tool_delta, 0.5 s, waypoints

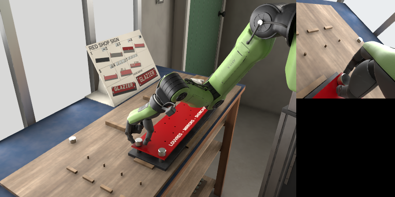R -25 509 696, 0 100 0, -99 0 16, 14, tips 16 27 124, 15 68 125, 7 45 69, -10 42 62. Base. Camera 579, 0 45 89, 100 -1 0

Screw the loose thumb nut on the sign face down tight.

R500500500500500500486t489514500i512487499m500500500r500500500 B500500500
